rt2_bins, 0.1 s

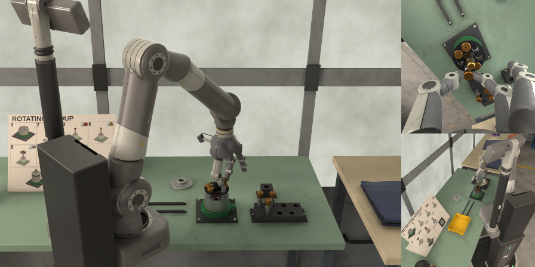R 482 19 156, 4 2 -100, 96 28 5, 16, tips 0 -20 175, 30 95 176, 0 19 178, -30 98 175. Camera -634 -1078 1088, 61 66 -44, 74 -67 1

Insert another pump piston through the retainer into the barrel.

0 128 128 128 128 128 128 252 128 128 128 128 128 128 128 128 128 128 128 128
